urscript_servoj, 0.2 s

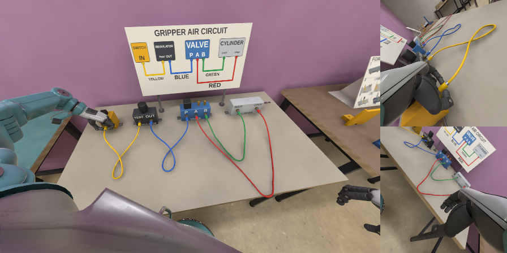R joints 72 105 -84 129 101 -39 -28, 330 -371 997, 1 0 -100, 73 68 0, 47, tips 15 16 124, 21 78 125, 4 78 125. L joints 56 76 -75 46 138 -75 -107, 368 589 892, -2 -1 -100, -47 88 0, 8, tips 18 -31 106, 19 -62 107, 7 -45 64. Torso joints 352. Base. Head 21 49. Camera 126 28 1406, 62 24 -75, 36 -93 0
servoj([1.2587, 1.8278, -1.4667, 2.2453, 1.7582, -0.6768, -0.4802]) # right
rq_move(131) # right
set_thumb([0.015, 0.016, 0.124]) # right
set_index([0.021, 0.078, 0.125]) # right
set_middle([0.004, 0.078, 0.125]) # right
servoj([0.9699, 1.3230, -1.3085, 0.8060, 2.4121, -1.3150, -1.8733]) # left
rq_move(235) # left
set_thumb([0.018, -0.031, 0.106]) # left
set_index([0.019, -0.062, 0.107]) # left
set_middle([0.007, -0.045, 0.064]) # left
set_torso([0.352])
set_base([0.000, 0.000, 0.0000])
set_head([0.3659, 0.8513])

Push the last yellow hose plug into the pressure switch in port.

rq_move(130) # right
servoj([0.9693, 1.3231, -1.3082, 0.8069, 2.4125, -1.3134, -1.8733]) # left
rq_move(224) # left
set_thumb([0.018, -0.029, 0.106]) # left
set_index([0.017, -0.065, 0.107]) # left
set_middle([0.007, -0.045, 0.069]) # left
set_base([0.000, 0.000, -0.0001])
set_head([0.3630, 0.8513])
